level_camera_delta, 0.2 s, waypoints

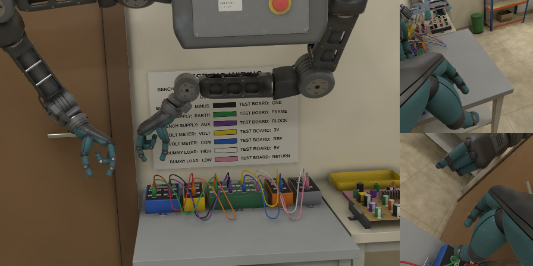R -151 426 1536, 0 100 8, -100 0 -3, 21, tips 15 21 124, 15 72 125, 7 43 74, -10 41 66. L -285 431 1425, 1 91 -41, -100 -1 -4, 21, tips 15 -22 124, 15 -72 126, 7 -43 74, -10 -40 66. Base. Camera 610, -1 23 97, 100 4 0

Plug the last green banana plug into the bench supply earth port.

R510480450513499499501t500500500i500501500m500500500r500500500 L495485495500500500499t500500500i500500500r500500499 B500500500
